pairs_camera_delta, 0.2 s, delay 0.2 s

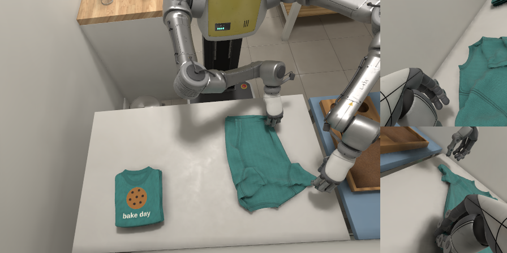R 365 -33 1008, 8 44 90, 8 89 -44, 0, tips 19 53 130, 27 64 136, 6 62 134, -11 57 132. L 470 183 823, 8 44 89, 48 -80 35, 39, tips 14 -23 134, 25 -78 135, 7 -78 135, -11 -78 131. Base. Camera 938, -8 -44 -89

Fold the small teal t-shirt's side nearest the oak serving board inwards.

R: position x=+0 y=+0 z=+0 thumb thumb_x=+4 thumb_y=+31 thumb_z=-20 index index_x=-7 index_y=-27 index_z=-13 middle middle_x=+0 middle_y=-11 middle_z=-5 ring ring_x=+0 ring_y=+0 ring_z=+0 | L: position x=+6 y=-9 z=-5 rotation rx=+0.8 ry=+4.1 rz=+8.8 grip=-1 thumb thumb_x=+0 thumb_y=+0 thumb_z=+0 index index_x=+0 index_y=+0 index_z=+0 middle middle_x=+0 middle_y=+0 middle_z=+0 ring ring_x=+0 ring_y=+0 ring_z=+0 | base forward=+0 left=+0 turn_left=+0.0
